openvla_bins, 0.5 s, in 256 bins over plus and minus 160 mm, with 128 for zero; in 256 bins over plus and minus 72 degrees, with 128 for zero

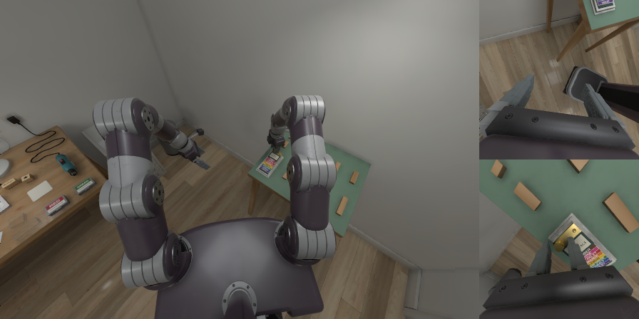R 197 -61 893, 10 51 85, 27 81 -52, 34. L -176 -2 792, 43 44 79, 38 70 -60, 94. Base. Camera 765, 0 -56 -83

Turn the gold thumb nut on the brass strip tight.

127 128 129 123 128 144 91 128 128 128 128 128 128 255 128 128 128
